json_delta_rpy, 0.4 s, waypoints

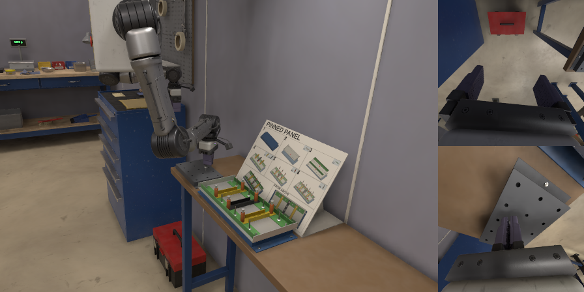R 328 -19 70, 0 0 -100, -63 -77 0, 4. L 265 411 210, 0 0 -100, 0 -100 0, 94. Base. Camera -41 -1246 625, 30 89 -35, 95 -31 3

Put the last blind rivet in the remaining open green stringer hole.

{"right": {"position": {"x": -0.4, "y": -0.9, "z": 6.0}, "rotation": {"roll": 0.4, "pitch": 0.4, "yaw": -0.2}, "grip": 0.00}, "left": {"position": {"x": -0.1, "y": 0.1, "z": 0.2}}, "base": {"forward": -0.2, "left": 0.5, "turn_left": -0.1}}
